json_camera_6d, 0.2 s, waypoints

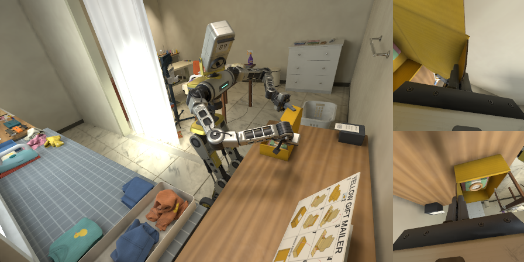R 475 63 960, 49 33 81, -80 -19 57, 2. L 557 -118 1069, 33 61 -72, 5 -77 -64, 2. Base. Camera 773, -15 -84 -52
{"right": {"position": [0.475, 0.063, 0.960], "rotation": [-0.341, 0.925, -0.165, -0.801, -0.195, 0.566], "gripper": 0.002}, "left": {"position": [0.557, -0.118, 1.069], "rotation": [0.942, -0.177, 0.286, 0.048, -0.771, -0.635], "gripper": 0.002}, "base": [0.000, 0.000, 0.000]}

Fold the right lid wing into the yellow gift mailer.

{"right": {"position": [0.475, 0.063, 0.961], "rotation": [-0.344, 0.925, -0.161, -0.801, -0.200, 0.564], "gripper": 0.000}, "left": {"position": [0.559, -0.113, 1.071], "rotation": [0.935, -0.278, 0.222, -0.125, -0.840, -0.527], "gripper": 0.000}, "base": [0.000, 0.000, 0.000]}
